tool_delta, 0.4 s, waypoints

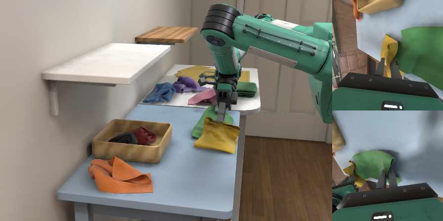R 214 487 1525, -18 83 -53, 27 56 79, 8. L 193 456 1302, -21 70 -68, 20 71 67, 18. Base. Camera 1328, 0 31 95, 100 -1 0

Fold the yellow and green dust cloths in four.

R500500500500500500497 L500499476492500500500 B500500500
